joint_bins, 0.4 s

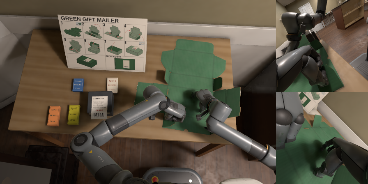R joints 19 38 -51 115 12 -67 49, 513 -71 18, 0 1 -100, 96 28 1, 44, tips 17 5 123, 27 88 126, 6 44 75, -13 40 66. L joints 38 53 -55 113 100 -60 -45, 413 43 41, -20 -11 -97, 12 98 -14, 2, tips 17 -20 108, 23 -32 83, 6 -44 75, -13 -40 67. Torso joints 660. Base. Camera 124 204 1213, 35 2 -94, 3 -100 -2

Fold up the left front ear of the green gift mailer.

128 128 128 128 128 128 128 79 128 128 128 128 128 127 128 128 128 128 128 128 112 137 148 127 156 130 104 3 128 128 128 128 128 128 128 128 128 128 128 128 128 128 128 128
